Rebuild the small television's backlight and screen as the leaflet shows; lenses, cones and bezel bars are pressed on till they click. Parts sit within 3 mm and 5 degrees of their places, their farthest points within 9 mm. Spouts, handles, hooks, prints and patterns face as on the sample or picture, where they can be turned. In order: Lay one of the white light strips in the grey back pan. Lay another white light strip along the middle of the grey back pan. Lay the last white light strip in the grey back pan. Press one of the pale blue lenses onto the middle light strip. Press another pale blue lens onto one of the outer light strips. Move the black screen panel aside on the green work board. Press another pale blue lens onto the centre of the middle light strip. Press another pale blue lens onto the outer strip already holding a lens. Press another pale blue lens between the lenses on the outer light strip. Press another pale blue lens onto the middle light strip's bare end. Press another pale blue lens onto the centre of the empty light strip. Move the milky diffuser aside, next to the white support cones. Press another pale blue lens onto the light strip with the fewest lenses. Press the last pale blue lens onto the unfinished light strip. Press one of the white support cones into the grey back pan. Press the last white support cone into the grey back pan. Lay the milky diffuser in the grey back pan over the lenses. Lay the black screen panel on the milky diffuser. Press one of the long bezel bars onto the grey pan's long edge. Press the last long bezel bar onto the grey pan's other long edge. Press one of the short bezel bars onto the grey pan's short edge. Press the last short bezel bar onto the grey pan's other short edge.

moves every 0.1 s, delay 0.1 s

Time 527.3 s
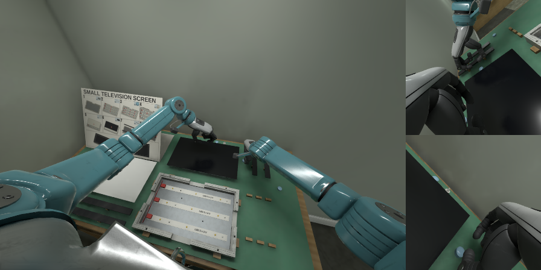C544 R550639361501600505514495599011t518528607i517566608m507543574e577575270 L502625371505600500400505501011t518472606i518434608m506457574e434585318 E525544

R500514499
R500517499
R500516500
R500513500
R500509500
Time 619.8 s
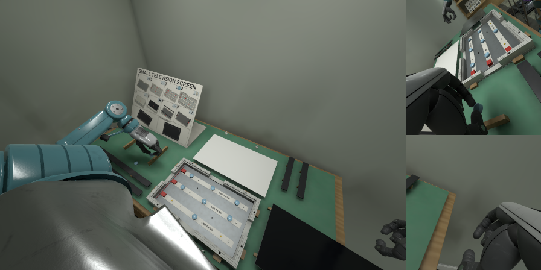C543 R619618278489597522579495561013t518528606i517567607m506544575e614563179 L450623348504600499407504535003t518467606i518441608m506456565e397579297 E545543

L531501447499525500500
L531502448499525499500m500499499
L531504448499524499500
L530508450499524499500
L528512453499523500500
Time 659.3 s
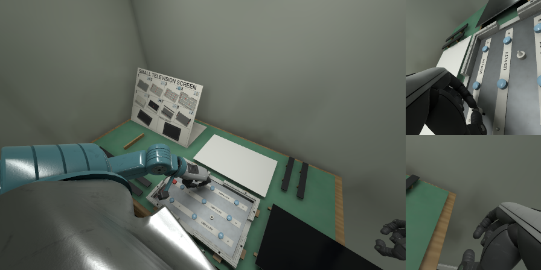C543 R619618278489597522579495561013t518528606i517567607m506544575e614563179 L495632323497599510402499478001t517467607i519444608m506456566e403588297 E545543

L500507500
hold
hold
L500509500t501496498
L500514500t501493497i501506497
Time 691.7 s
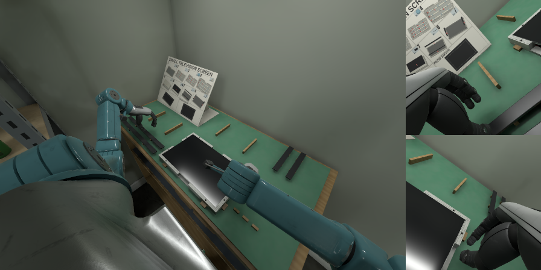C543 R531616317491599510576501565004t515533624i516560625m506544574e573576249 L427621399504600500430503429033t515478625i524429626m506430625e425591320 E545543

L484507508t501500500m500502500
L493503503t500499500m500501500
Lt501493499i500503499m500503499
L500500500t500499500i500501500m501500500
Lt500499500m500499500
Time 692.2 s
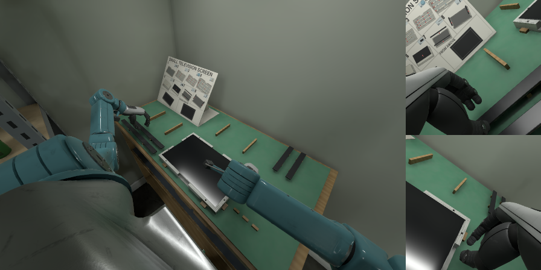C543 R531616317491599510576501565004t515533624i516560625m506544574e573576249 L420623402502600502429503429024t516473624i524433625m506434625e423588322 E545543

L500501500t499502501
L501509500501500500500i500499500
L501517499
L500517499
L500512499
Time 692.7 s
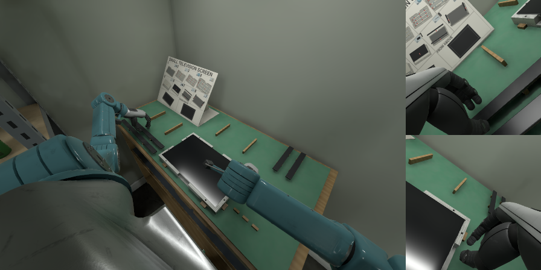C543 R531616317491599510576501565004t515533624i516560625m506544574e573576249 L420628402502600503429504429027t515475625i524432625m506432625e424590321 E545543

hold
L500502500
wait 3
Lt500493500i500505500m500505500
hold
Li500505500
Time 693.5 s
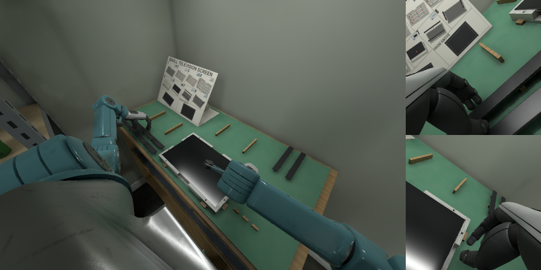C543 R531616317491599510576501565004t515533624i516560625m506544574e573576249 L420630402502600503429504429022t515472625i524434626m506434625e424590320 E545543

Lt500499499i500501500
Lt501493498i499503499m500502499
Lt501488496i499505498m500504498
Lt502484495i499507497m500506497
Li499507498
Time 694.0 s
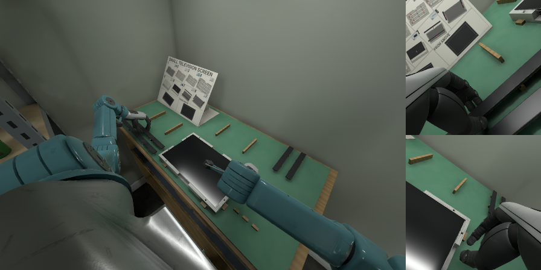C543 R531616317491599510576501565004t515533624i516560625m506544574e573576249 L420630402502600503429504429017t515468624i524436625m506436625e424590320 E545543

R501500501 L500496500t501486496m500506498
R504500503500498499500 L500487500
R508500507500496499500 L507480497
R511501510500495499500 L522479492
R514501512500493498500 L537484486
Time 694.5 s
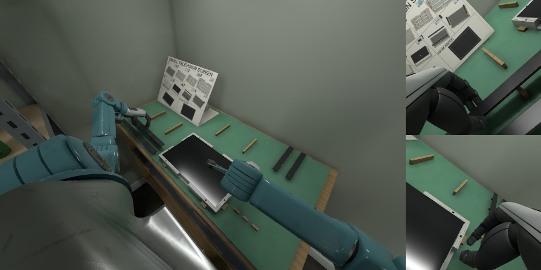C543 R534617319491599509573500568004t515533624i516560625m506544574e575575249 L424623401502600503429504429017t515468624i524436625m507436625e425591319 E545543

R518501515500491498500 L549492481e522525484
R520501517500490498500 L556499478e527526481
R522502518500490498500 L559500477e528524481
R522502519500490497500 L558500477
R522502519500489497500 L558500477
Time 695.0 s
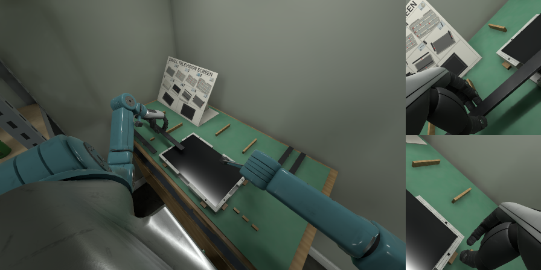C543 R545617328495600507560498580004t515533624i516560625m506544574e579571248 L453621390502600503430503429017t515468624i524436625m507436625e438604310 E545543

R521501519500489497500e508489500 L558500478
R522501519500489498500 L559500478
R522501519500489498500 L559500478
R522502518500489497500 L558500478
R521502518500490497500 L558500478e520506489
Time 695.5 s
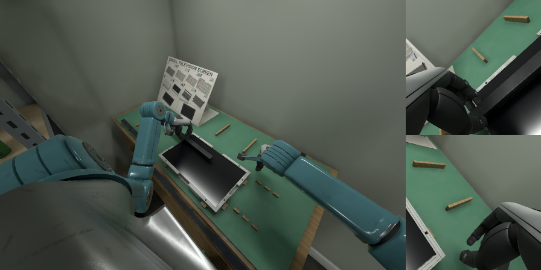C543 R556618338498600505542496591004t515533624i516560625m506544574e582567248 L484621378502600503430503429017t515468624i524436625m507436625e451610302 E545543

R520501517500491498500 L558500477e513503492
R518501515501491498500 L557500478e508501497
R514501513501492498500 L555500479e506500502
R511501510500494498500 L546502482e508500501
R508500508500496499500 L530507488e506501498
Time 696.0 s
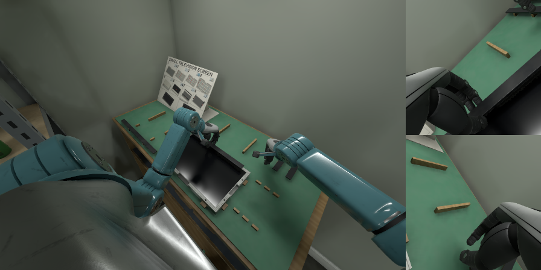C543 R565619346501600505528495596004t515533624i516560625m506544574e581564250 L513622367502600503430503429017t515468624i524436625m507436625e457611301 E545543

R505500505 L516509493e500501498
L506506497e497501499
R500500500
Lm499507497
hold
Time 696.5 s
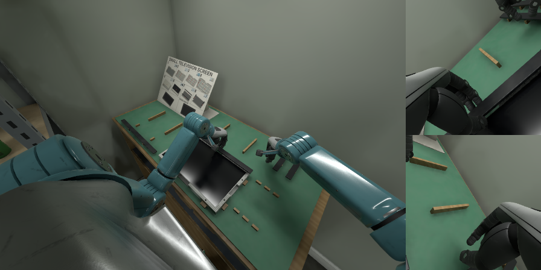C543 R566619347501600506526494596004t515533624i516560625m506544574e580564251 L517624365502600503429504429017t515468624i524436625m506436625e457611300 E545543

hold
L500500500501500500500
L499500499501499500500
L499501498
L500502499
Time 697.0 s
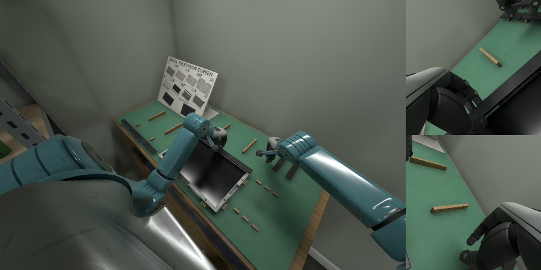C543 R566619347501600506526494596004t515533624i516560625m506544574e580564251 L517624365502600504430504429017t515468624i524436625m506436625e457611299 E545543

L500502500
L500503500
hold
L500502500
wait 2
L500501500t501493498i500504499m500504499
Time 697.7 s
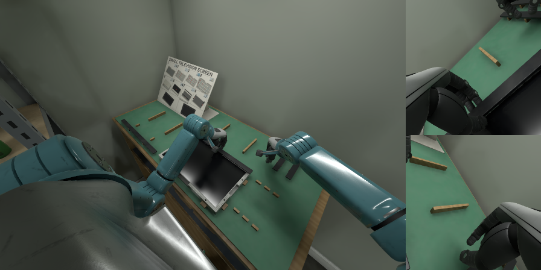C543 R566619347501600506527494596004t515533624i516560625m506544574e580564251 L517625365502600504430504429017t515468624i524436625m506436625e457611299 E545543

L500500500501500500500t500499500i500501500m500501500
Lt500501500i500499500m500499500
Lt500501500i500498500m500498500
L500500500t500502500i500498500m500498500
L500498500t500503500i500497500m500498500
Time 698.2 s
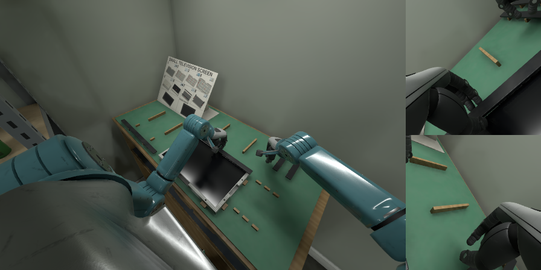C543 R566619347501600506527494596004t515533624i516560625m506544574e580564251 L517625365502600505430505429021t515470624i524434626m506433625e456611299 E545543

L500495500
L499493500t500502500i500499500
L497494497499500500500t500502500
L494496494
L492499492
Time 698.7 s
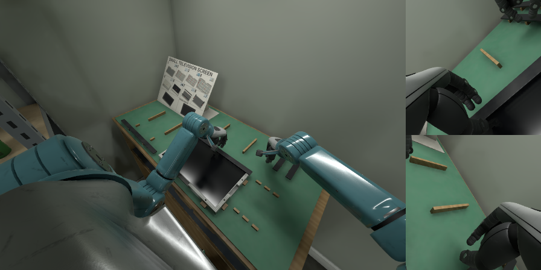C543 R566619347501600506527494596004t515533624i516560625m506544574e580564251 L516622363502600504430504429026t515473624i524432626m506432625e456611299 E545543

L492501492499500500500
L495504496
L499505499
L500504500
hold
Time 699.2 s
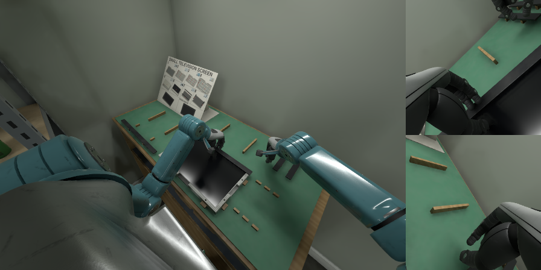C543 R566619347501600506527494596004t515533624i516560625m506544574e580564251 L513624361502600503430504429026t515474624i524432625m506432625e454612297 E545543

hold
L500504500
L500507500
L500510500
L500513500
L499513499
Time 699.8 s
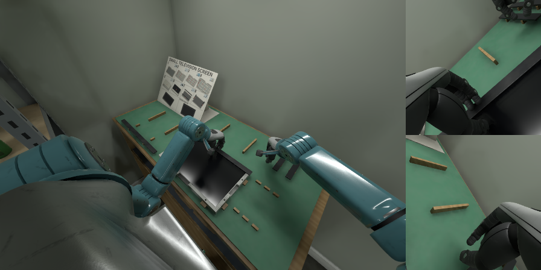C543 R566619347501600506527494596004t515533624i516560625m506544574e580564251 L514624362504600505430506429024t515474624i524434625m506434624e454612297 E545543

Lm500498501
L499507499i500497501m500497501
L499501499m501497502
L499500499m501497502
Li500498501
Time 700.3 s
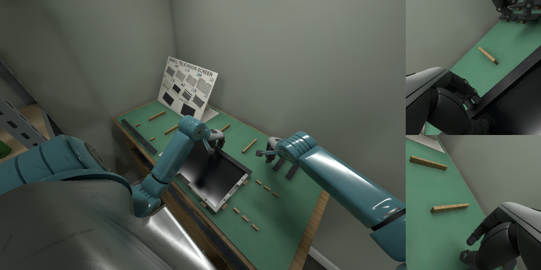C543 R566619347501600505526494596004t515533624i516560625m506544574e580564251 L514624361503600503430505429026t515474624i524432625m507432625e453612297 E545543

hold
Li500501500
Lm500499500
L500504500
L500509500
L500514500
L499519500
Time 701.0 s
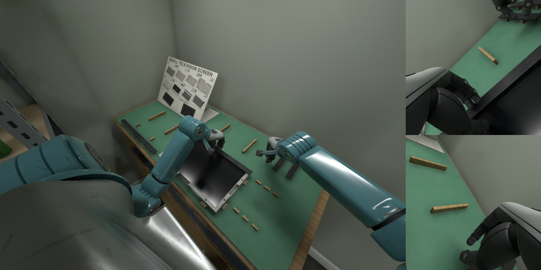C543 R567619347501600506527494596004t515533624i516560625m506544574e580564251 L514624362504600505430506429025t514474624i524433625m507433625e453612297 E545543

L499521499m500498501
L498520498
L498514498m500496502
L498504498i501497501
L498499498i501497501m500496502
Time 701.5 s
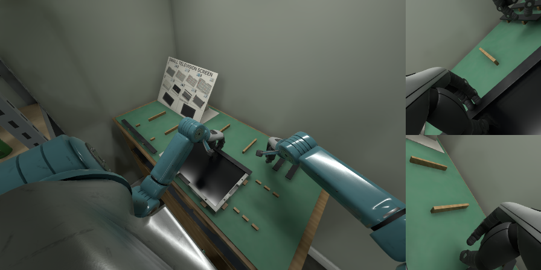C543 R566619347501600506527494596004t515533624i516560625m506544574e580564251 L514624362504600505430506429026t514474624i523433625m506432625e453612296 E545543

L499499499i501498501
hold
Li500501500
hold
L500500500
L500494500m499500500
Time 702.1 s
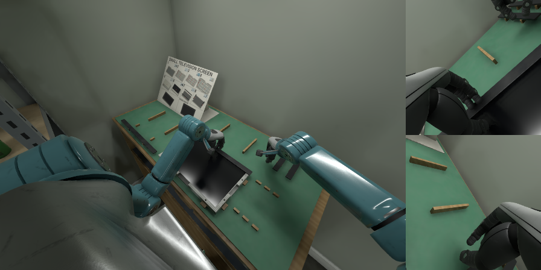C543 R566619347501600506527494596004t515533624i516560625m506544574e580564251 L513624361502600503430504429027t514474624i524432626m506430626e453612297 E545543

L501488501
L501485501m500502499
L500487500499500500500
L500492500
hold
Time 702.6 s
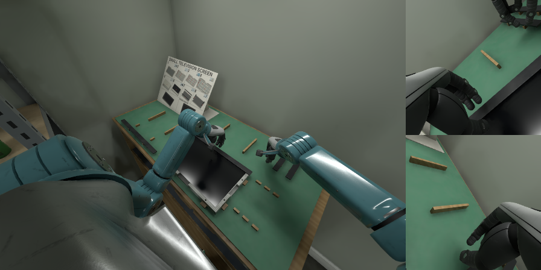C543 R566619347501600506527494596004t515533624i516560625m506544574e580564251 L514618361502600502430503429027t514474624i524432626m506432625e455611300 E545543

hold
hold
R500498500 L500498500
R500492500e494501498 L500492500e495491502
R500484500e488499496 L500484500e491481503
R499477500e485493496 L499478500e490475504
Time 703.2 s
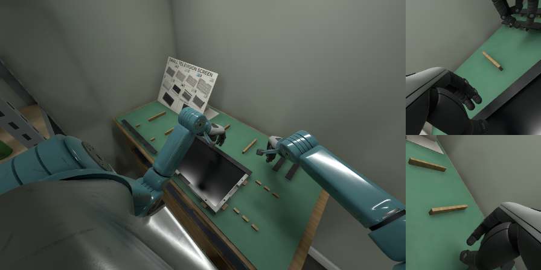C544 R567618347501600506527494596004t515533624i516560625m506544574e579567250 L514617362502600502430503429027t514474624i524432626m506432625e454610302 E545543

R499473500e487489497 L499474500e492474506
R501475500500500499500e489487497 L500474500e493475505
R501478500e489485497 L501478500e494476503
R500479500e489484498 L500479500e494476501
R500479500e489483498 L500479500e494476501
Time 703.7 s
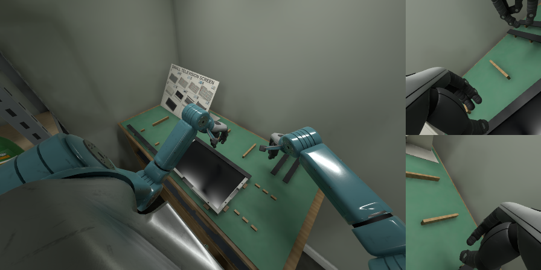C543 R570617350502600506526494596004t515533624i516560625m506544574e575572252 L517616365502600502430503429027t514474624i524432626m506432625e454609308 E545543

R500480500e489482499 L500480500e494476501
R500481500e489482499 L500481500e494476501
R500481500e488483499 L500481500e493476501
R500485500e487484499 L500484500e492476500
R500492500e488489500 L500491500e492483500
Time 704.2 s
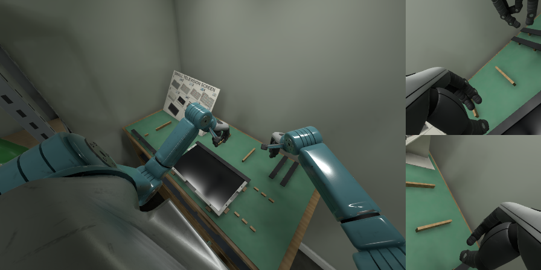C543 R572618352502600506526494596004t515533624i516560625m506544574e571573253 L519617367502600502430503429027t514474624i524432626m506432625e452607310 E545543

Re492498500 L500498500e494492501
hold
hold
hold
R500499500
